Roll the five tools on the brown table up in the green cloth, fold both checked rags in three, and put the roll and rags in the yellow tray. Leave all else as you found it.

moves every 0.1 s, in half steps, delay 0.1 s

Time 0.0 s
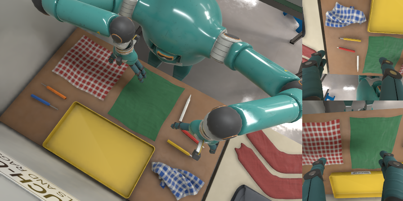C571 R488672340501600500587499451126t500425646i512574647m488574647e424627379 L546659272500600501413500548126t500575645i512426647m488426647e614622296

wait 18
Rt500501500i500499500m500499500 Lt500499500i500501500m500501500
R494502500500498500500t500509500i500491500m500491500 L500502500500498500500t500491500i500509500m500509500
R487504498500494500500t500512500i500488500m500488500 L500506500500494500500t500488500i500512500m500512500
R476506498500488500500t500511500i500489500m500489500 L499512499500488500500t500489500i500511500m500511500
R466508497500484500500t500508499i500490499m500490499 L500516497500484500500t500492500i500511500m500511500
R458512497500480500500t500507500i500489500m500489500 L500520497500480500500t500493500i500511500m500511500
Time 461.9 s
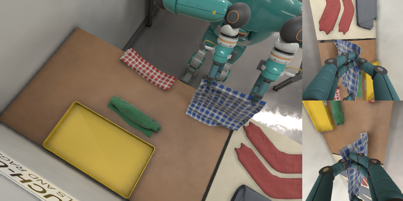C571 R566659323490583445553552567000t500491645i512500645m488501646e524641404 L600651304490582444447448433000t500510645i512501645m488501645e678620329

R501500501 L501502501
R504500507501500504500 L507508507503500506500e517498500
R508500514504500510500 L513516513506500509500
R514502517507500513500 L517520514508500511500
R513502519508500511500 L515522516507500513500
R511502517508500511500e513480496 L515522516507500513500
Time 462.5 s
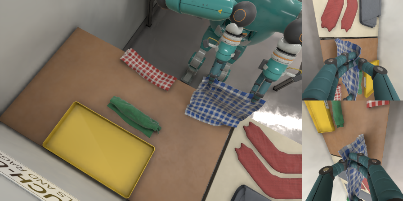C571 R568659326484584448549553569000t500491645i512500645m488501646e525639403 L602654307484584448451447431000t500510645i512501645m488501645e683621328

R511502517507500510500 L515520516508500511500
R513502519506500509500 L515516516507500507500
R513502519506500506500 L514514517506500506500
R513502519506500506500 L514510520506500506500
R514500520506500506500e508478503 L514510520506500506500
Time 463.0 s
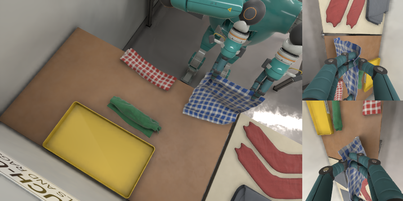C571 R571660331478585452545552572000t500491645i512500645m488501646e528635402 L606659312477585452455447428000t500510645i512501645m488501645e691624327

R514500520506500506500e508474506 L515510519504500504500
R514502520504500504500e507480504 L515512519504500504500
R513510519e503486506 L513514519
R511514520503500500500e500488508 L511516517503500500500
R511516520e498488510 L513516519
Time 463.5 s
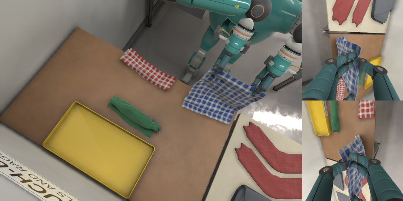C571 R575661336474586455543552574000t500491645i512500645m488501646e530630403 L610662317474585455457448426000t500510645i512501645m488502645e696626327

R511516520e498492507 L513516519501500499500
R511514520e497496506 L511516520
R511516520501500499500 L511518520501500499500
R511518520 L511518520
R510516519 L511516517
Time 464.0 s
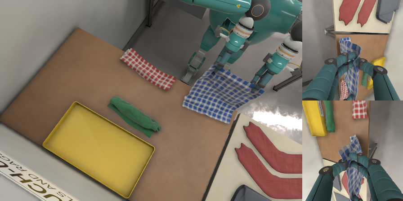C571 R578665342475586456543551575000t500491645i512500645m488501646e529629405 L613667322475586456457449426000t500510645i512501645m488502645e698627327

R506510511 L507508510
L503502503
hold
hold
hold
hold
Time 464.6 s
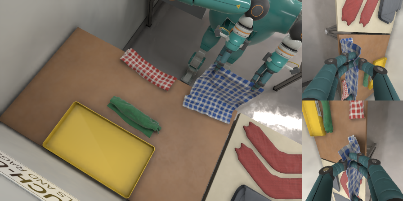C571 R579667344475586456543550575000t500491645i512500645m488501646e529629405 L614668324475586456457450425000t500510645i512501645m488502645e699627327

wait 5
R490504496500496500500 L493504504500494500500
R482506493500490500500 L486506508501488499500
R475508491501486499500 L483508508503486500500
R475510491501486499500 L483508508501486501500
R477508491500486500500 L484510510500486500500
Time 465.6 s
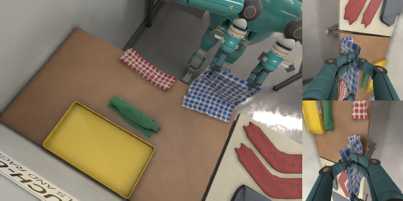C571 R575669342479587455537549578000t500491645i512499645m488501646e526631407 L611670326479587455463450422000t500510644i512501645m488502645e695626327

R479510490500488500500 L484510507500486500500
R482514481500492500500 L486514491
R485522473 L488520476
R488524467 L488524467e497510494
R488524467 L488524467
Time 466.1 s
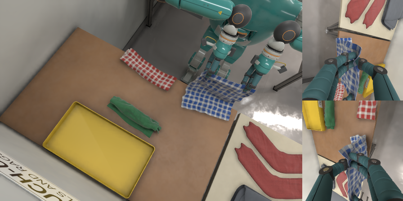C571 R570673337482587454531549581000t500491645i512499645m488501646e522636409 L607674323482587454469450419000t500510644i512501645m488502645e688627326

R489524469 L486524469500500500500
R489524469 L489524469
R486524469 L488524467
R489524469 L488522467
R489524469 L488524470
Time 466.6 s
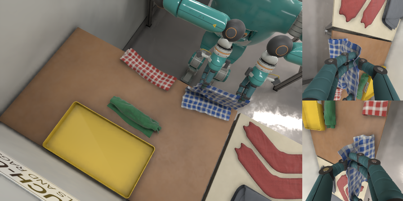C571 R567679328482587454531549581000t500491645i512499645m488501646e523640405 L604680315482587454469451419000t500510644i512501645m488502645e687631324

R486524469 L488524470
R486522469 L486524469
R489522469e507506490 L488522467
R489524469 L488522467e494508497
R488524470 L489524469
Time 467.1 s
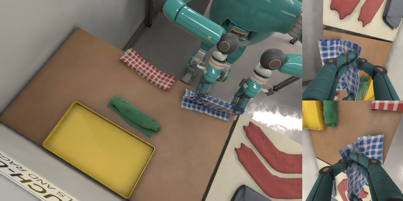C571 R563686320482587454531550581000t500491645i512499645m488501646e524644402 L601687306482587454469451419000t500510644i512501645m488502645e685635322

R486524469 L486522469
R488522470 L488522470
R493512482 L493514482
hold
R500500500
